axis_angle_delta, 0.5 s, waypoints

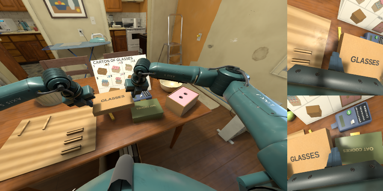R 541 -23 918, 31 23 -92, 16 -97 -18, 0. L 503 195 919, 37 -12 -92, 17 -97 19, 0. Base. Head -9 40. Camera 113 -14 1273, 76 -12 -64, -16 -99 0

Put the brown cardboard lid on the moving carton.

right position: -0.3 0.7 0.1; rotation: 0.86 0.09 0.50 1.4
left position: 0.0 -0.6 0.1; rotation: -0.84 -0.22 -0.50 1.4
base: -0.1 -0.8 -0.1
